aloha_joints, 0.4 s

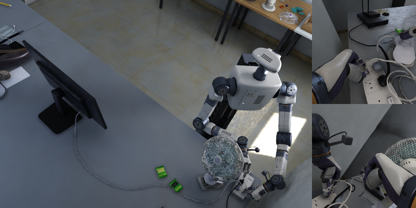R joints 10 13 -49 108 110 64 -104, 556 -72 182, 82 -17 -55, 54 -12 84, 0, tips 21 45 80, 17 48 124, 6 43 74, -10 40 67, -22 39 60. L joints 44 6 -37 54 68 -60 -13, 620 -34 51, -33 -43 -84, -80 61 0, 5, tips 16 -33 123, 16 -60 125, 7 -45 63, -10 -43 56, -22 -42 51. Torso joints 715. Base. Camera 1133 -794 1688, -59 9 -80, 2 100 10
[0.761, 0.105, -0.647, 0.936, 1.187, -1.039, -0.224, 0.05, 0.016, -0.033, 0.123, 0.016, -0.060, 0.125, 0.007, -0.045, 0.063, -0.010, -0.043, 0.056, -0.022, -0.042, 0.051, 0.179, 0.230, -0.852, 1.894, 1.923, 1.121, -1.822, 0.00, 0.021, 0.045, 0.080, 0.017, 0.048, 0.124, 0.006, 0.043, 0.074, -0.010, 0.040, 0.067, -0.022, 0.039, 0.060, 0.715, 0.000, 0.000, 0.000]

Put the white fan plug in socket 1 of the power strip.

[0.761, 0.081, -0.641, 0.856, 1.202, -1.016, -0.290, 0.00, 0.019, -0.062, 0.110, 0.022, -0.030, 0.111, 0.007, -0.045, 0.063, -0.011, -0.042, 0.056, -0.021, -0.042, 0.051, 0.184, 0.229, -0.849, 1.886, 1.929, 1.118, -1.822, 0.00, 0.022, 0.045, 0.080, 0.018, 0.048, 0.124, 0.006, 0.044, 0.074, -0.010, 0.040, 0.066, -0.022, 0.039, 0.060, 0.715, 0.000, 0.000, 0.000]
